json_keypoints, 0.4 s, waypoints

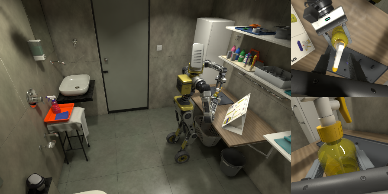R 379 -4 941, 60 79 -10, 79 -61 -1, 60. L 367 -21 1080, 0 0 -100, -22 98 0, 40. Base. Camera -812 -1464 2003, 17 82 -54, 98 -21 0
{"right": {"points": [306.8, -99.0, 953.4, 347.4, 20.2, 941.6, 410.9, -28.2, 941.1]}, "left": {"points": [366.6, -20.9, 1200.0, 360.1, 8.4, 1080.0, 373.4, -49.9, 1080.0]}, "base": [0.0, 0.0, 0.000]}

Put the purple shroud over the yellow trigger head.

{"right": {"points": [306.8, -99.1, 953.6, 351.3, 17.2, 941.6, 407.2, -25.5, 941.2]}, "left": {"points": [370.2, -11.4, 1199.8, 362.8, 17.7, 1079.9, 377.8, -40.1, 1079.8]}, "base": [0.0, 0.1, 0.000]}
